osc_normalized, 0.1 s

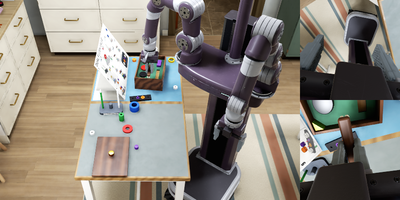R 46 -440 983, 1 0 -100, -50 87 -1, 17. L 351 193 1118, -1 0 -100, 0 -100 0, 94. Base. Camera 1207 443 2190, -57 -43 -70, -60 80 0

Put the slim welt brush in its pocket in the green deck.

[-0.134, -0.009, -0.048, -0.001, -0.002, -0.005, 0.77, -0.002, 0.002, 0.001, 0.000, 0.000, 0.000, -1.00, 0.000, 0.000, 0.000]
